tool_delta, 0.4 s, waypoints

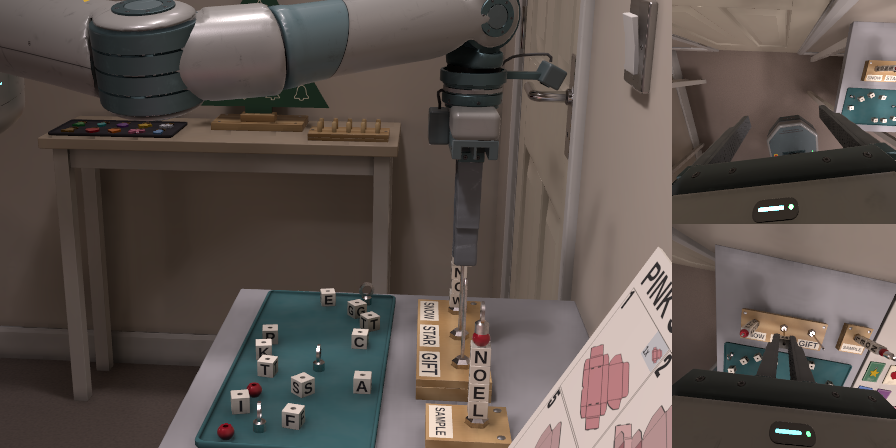R 144 340 1006, 0 100 0, -6 0 -100, 17. L 80 154 1449, 0 100 0, 9 0 -100, 128. Camera 468, 0 29 96, 100 0 0

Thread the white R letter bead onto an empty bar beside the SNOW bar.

R501500566500500500483 L500500500500500500500
